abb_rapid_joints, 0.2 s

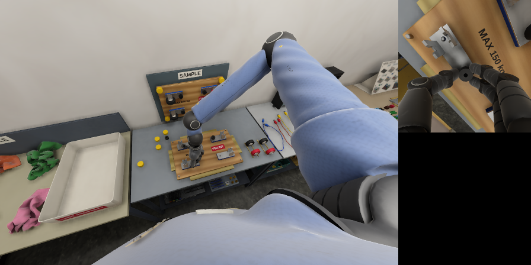R joints 92 23 -128 124 -57 -19 -141, 507 -83 63, 1 0 -100, 83 -55 0, 19, tips 0 -22 176, 15 19 178, -15 20 178. Torso joints 850. Camera 131 -22 858, 59 -13 -79, -22 -98 0
MoveAbsJ [92.1,23.3,-128.1,124.4,-57.1,-19.0,-141.2], vmax, fine, tool0;
g_MoveTo 18.7;
Set_thumb [0.0,-21.6,176.4];
Set_index [15.2,18.8,178.2];
Set_middle [-15.2,20.5,177.6];
Set_torso [849.8];

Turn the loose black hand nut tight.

MoveAbsJ [90.3,24.1,-126.1,124.1,-59.2,-19.7,-117.5], vmax, fine, tool0;
g_MoveTo 1.3;
Set_thumb [0.0,-3.7,169.4];
Set_index [15.2,6.2,173.2];
Set_middle [-15.2,8.1,173.9];
Set_torso [852.1];
